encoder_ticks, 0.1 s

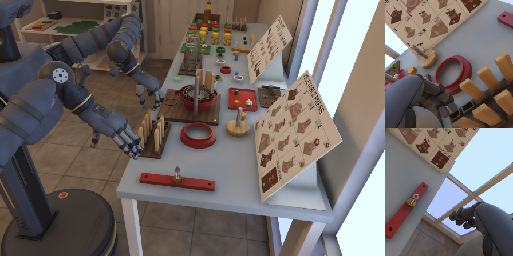R joints 98 61 -63 120 79 -98 55, 478 -248 202, 0 0 -100, 100 0 0, 96, tips 15 -12 123, 21 106 124, 4 106 125, -13 107 122, -28 104 102. L joints 111 37 -93 122 73 -86 86, 480 87 125, 0 1 -100, -100 0 0, 19, tips 15 -30 124, 24 -64 125, 6 -64 125, -10 -40 66, -21 -39 60. Torso joints 579. Base. Camera 730 -795 689, -8 81 -59, 99 13 4
3161,2739,1332,3415,2941,934,2678,96,15,-12,123,21,106,124,4,106,125,-13,107,122,-28,104,102,3315,2470,986,3437,2875,1066,3026,19,15,-30,124,24,-64,125,6,-64,125,-10,-40,66,-21,-39,60,579,0,0,2048

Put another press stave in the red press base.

3161,2740,1332,3416,2942,935,2678,96,15,-12,123,21,106,124,4,106,125,-13,107,122,-28,104,102,3312,2466,985,3440,2873,1067,3032,19,15,-30,124,24,-64,125,6,-64,125,-10,-40,66,-21,-39,60,579,0,0,2048
